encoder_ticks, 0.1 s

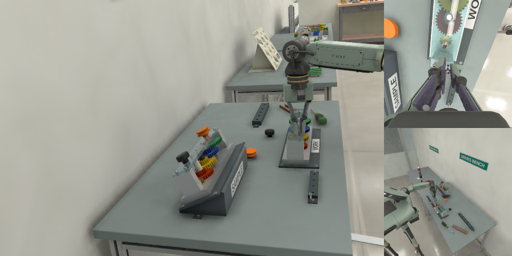R joints -77 113 76 108 64 96 -118, 644 134 126, 0 1 -100, -99 12 0, 8. Torso joints 604. Base. Camera 915 1337 568, 5 -95 -32, -99 -2 -11
1175,3332,2908,3271,2776,3141,702,8,604,0,0,2048

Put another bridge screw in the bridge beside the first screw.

1172,3328,2913,3279,2781,3135,699,0,604,0,0,2048
